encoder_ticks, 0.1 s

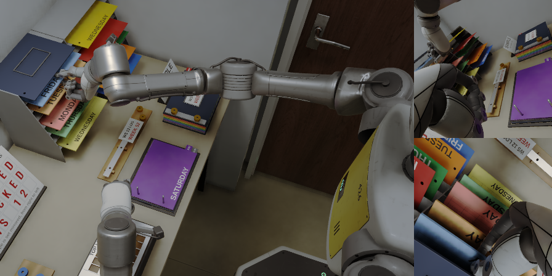R joints 63 22 -39 69 27 -75 -137, 912 -154 257, 98 1 -20, -20 0 -98, 0, tips 17 39 135, 17 63 136, 7 47 80, -11 44 71. L joints 82 62 -110 106 -12 -1 98, 618 90 161, 13 -23 -96, -49 83 -27, 0, tips 25 -67 95, 24 -59 110, 6 -43 69, -11 -41 63. Torso joints 776. Base. Camera 346 483 1128, 12 -56 -82, -95 -31 8
2760,2299,1607,2827,2356,1199,486,0,17,39,135,17,63,136,7,47,80,-11,44,71,2983,2752,802,3259,1910,2038,3168,0,25,-67,95,24,-59,110,6,-43,69,-11,-41,63,776,0,0,2048

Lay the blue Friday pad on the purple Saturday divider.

2762,2298,1607,2825,2357,1200,485,0,17,39,135,17,61,136,7,47,80,-11,44,71,2983,2752,802,3259,1910,2038,3168,0,23,-64,104,23,-51,75,6,-43,69,-11,-41,63,776,0,0,2048
